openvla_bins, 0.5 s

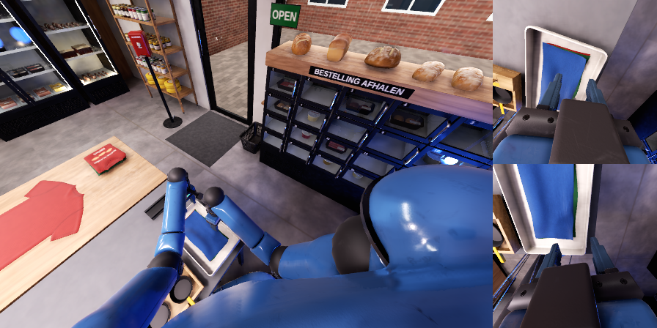R -125 269 758, -3 67 74, 46 -65 61, 56. L -289 206 824, -6 70 71, 52 -59 62, 47. Base. Camera 903, 0 -64 -77

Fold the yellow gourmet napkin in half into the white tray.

112 84 148 137 102 91 153 98 111 119 143 104 88 152 128 128 128
